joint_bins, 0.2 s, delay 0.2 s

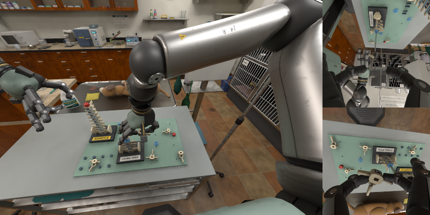R joints 127 17 -99 121 -66 23 103, 402 21 266, 10 13 -99, -10 99 12, 25, tips 0 -23 129, 23 81 144, 0 20 130, -23 80 144. L joints 140 61 -121 96 -73 63 -49, 482 258 394, -8 -69 -72, 99 -11 0, 39, tips 0 29 128, 23 -102 129, 0 -27 130, -23 -98 133. Torso joints 782. Base. Camera 136 -14 636, 73 -14 -67, -18 -98 0

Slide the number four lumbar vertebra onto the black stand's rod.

133 100 116 79 126 160 79 20 128 128 128 128 128 128 128 128 128 128 128 128 128 129 128 129 128 127 129 78 128 128 128 128 128 128 128 128 128 128 128 128 129 128 128 128
